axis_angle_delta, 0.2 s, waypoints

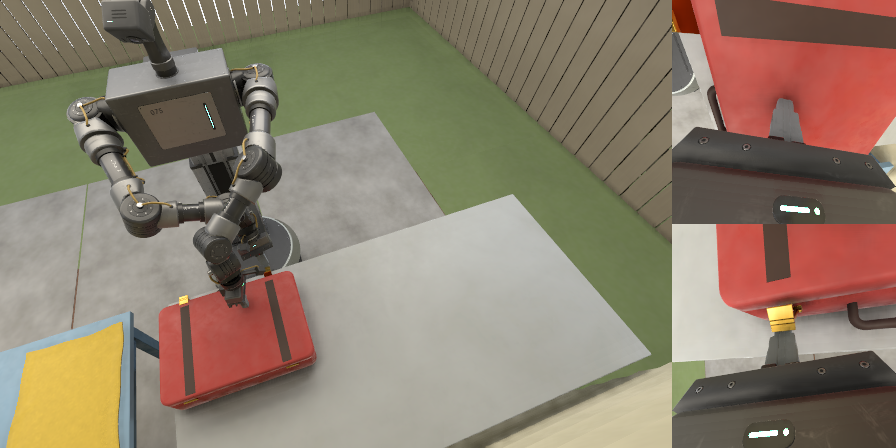R 518 112 98, 58 18 -80, 11 -98 -14, 0. L 637 20 131, 17 0 -99, 97 -17 17, 0. Base. Camera 1119 200 1146, -55 16 -82, 32 95 -3

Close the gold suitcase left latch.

right position: 0.6 -0.1 0.2; rotation: -0.96 0.29 0.00 0.3; gripper: 0.0
left position: 0.2 0.0 -1.0; rotation: 0.65 0.69 0.32 0.2; gripper: 0.0
base: 0.0 0.0 0.0
